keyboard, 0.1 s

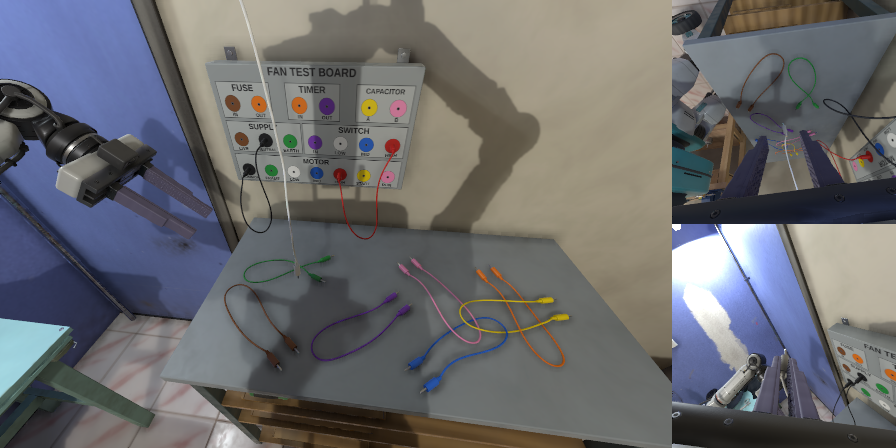R -117 -47 369, -86 31 40, 51 54 67, 11. L -255 281 346, 71 71 -6, 9 0 100, 49. Base. Head 0 40. Camera 504, 0 64 77, 100 0 0

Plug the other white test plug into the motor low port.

R> r14 x11
